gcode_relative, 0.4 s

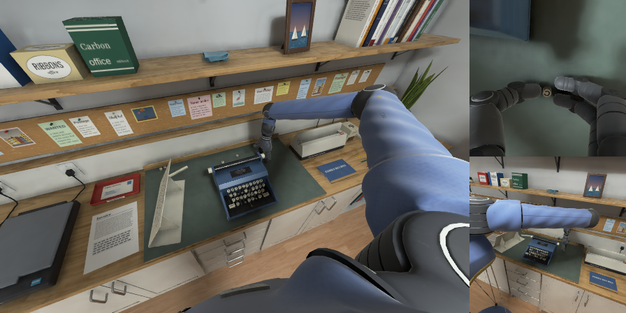R 807 -478 27, 0 1 -100, 100 7 0, 19, tips 0 -22 158, 15 20 160, -15 20 160. Base. Head -20 45. Camera 135 -35 839, 66 -24 -71, -34 -94 0

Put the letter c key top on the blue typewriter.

G91 G1 X-0.3 Y-0.7 Z-0.2 A0.0 B0.0 C0.0 S14.6
M100 (thumb) 0.0 3.9 0.0
M100 (index) 0.0 -3.9 0.1
M100 (middle) 0.0 -4.1 0.1
